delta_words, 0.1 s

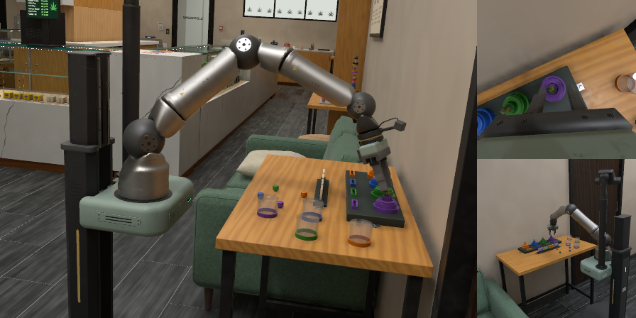R 424 388 1329, 36 91 -21, -51 0 -86, 42. Base. Camera 488, 1 25 97, 100 -6 0

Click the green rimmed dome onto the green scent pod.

R left 36 up 15 near 25 cw 4 tipleft 1 open 8 B500500500
